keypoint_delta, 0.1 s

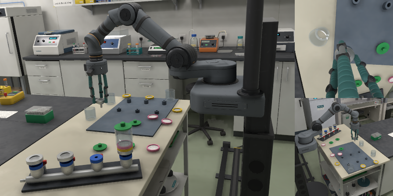R -261 439 1361, -1 100 0, 86 1 51, 52. Base. Camera 564, -2 31 95, 100 6 0

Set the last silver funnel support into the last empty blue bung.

R507492446510500501495500494 B500500500
